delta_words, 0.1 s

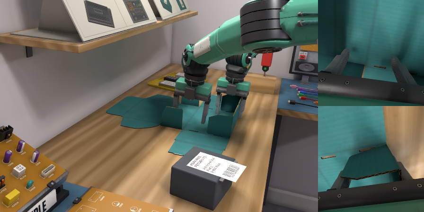R 279 454 1151, -5 100 -4, 93 3 -38, 74. L 121 431 1040, -5 100 6, 93 7 -35, 88. Base. Camera 468, 2 36 93, 100 -5 0

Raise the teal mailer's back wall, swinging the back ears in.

R left 1 down 17 away 1 tipnear 1 tipright 1 open 1 L left 38 up 3 away 3 tipleft 3 B500500500
